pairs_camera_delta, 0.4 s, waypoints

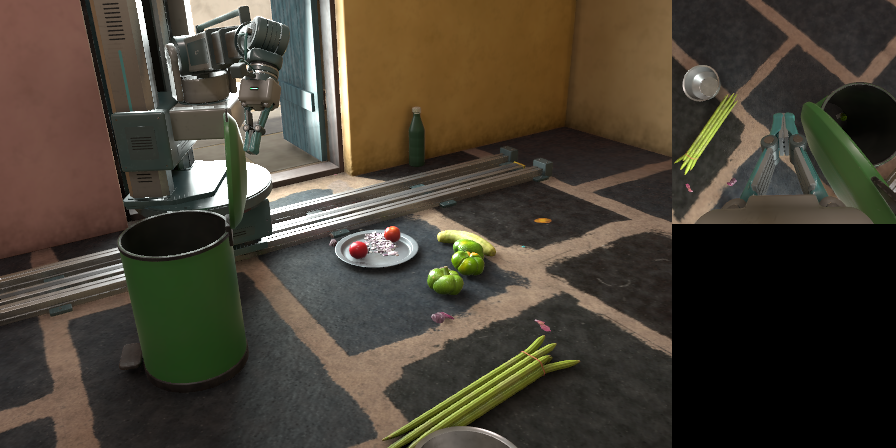R -166 -153 1248, -12 98 -14, -95 -7 32, 0. Base. Camera 923, -6 -91 -41

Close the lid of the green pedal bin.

position x=-39 y=-2 z=+31 rotation rx=+0.1 ry=-0.6 rz=-0.1 grip=+1 | base forward=+0 left=+0 turn_left=+0.0
